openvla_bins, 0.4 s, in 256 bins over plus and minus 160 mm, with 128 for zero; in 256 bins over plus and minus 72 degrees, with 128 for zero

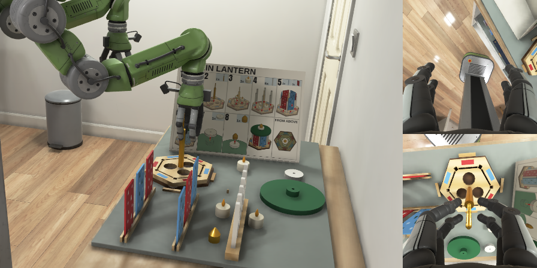R -35 -2 1371, -7 93 37, 22 -35 91, 28, tips 18 -22 147, 18 22 146, -18 22 146, -18 -22 147. L -277 -190 1591, -7 93 37, 65 32 -68, 126, tips 18 74 147, 18 -74 147, -18 -74 147, -18 74 147. Base. Camera 657, 7 -93 -37

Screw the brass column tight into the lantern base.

125 123 138 134 49 96 57 128 128 128 128 128 128 128 128 128 128 128 128 128 128 128 128 128 128 255 128 128 128 128 128 128 128 128 128 128 128 128 128 128 128
